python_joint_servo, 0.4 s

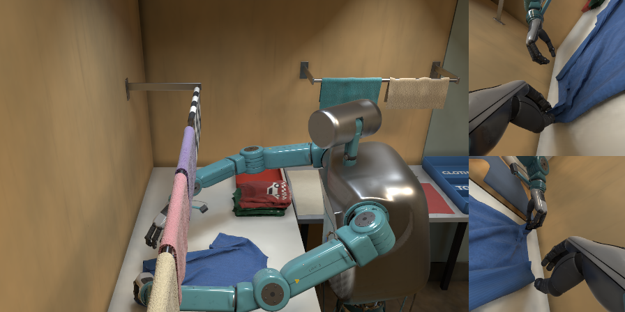R joints 92 13 -81 57 80 -37 -18, 721 0 87, 30 7 -95, 52 82 23, 27, tips 15 26 124, 21 68 125, 4 68 125. L joints 73 17 -22 36 80 -63 -83, 739 204 37, 35 -22 -91, -37 86 -35, 0, tips 16 -44 122, 20 -55 124, 4 -53 124. Torso joints 198. Base. Camera 453 1142 986, 1 -89 -45, -100 -1 0
right.servo_j([1.609, 0.219, -1.420, 0.987, 1.389, -0.654, -0.313])
right.gripper.move(0.027)
right.move_thumb(0.015, 0.026, 0.124)
right.move_index(0.021, 0.068, 0.125)
right.move_middle(0.004, 0.068, 0.125)
left.servo_j([1.281, 0.305, -0.387, 0.624, 1.401, -1.106, -1.448])
left.gripper.move(0.000)
left.move_thumb(0.016, -0.044, 0.122)
left.move_index(0.020, -0.055, 0.124)
left.move_middle(0.004, -0.053, 0.124)
torso.move(0.198)
base.move(0.000, 0.000, 0.000)

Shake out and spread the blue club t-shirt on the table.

right.servo_j([1.608, 0.275, -1.424, 1.068, 1.365, -0.660, -0.273])
right.move_index(0.021, 0.067, 0.125)
right.move_middle(0.004, 0.069, 0.125)
left.servo_j([1.269, 0.314, -0.441, 0.757, 1.313, -1.083, -1.280])
left.move_thumb(0.017, -0.054, 0.118)
left.move_index(0.020, -0.045, 0.120)
left.move_middle(0.004, -0.051, 0.123)
